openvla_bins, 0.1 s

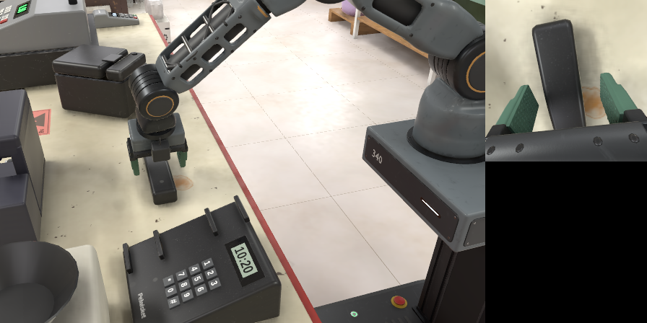R -167 -2 942, -10 61 79, 95 -17 25, 80. Camera 1397, 0 -84 -54

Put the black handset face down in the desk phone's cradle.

128 131 131 128 128 128 109
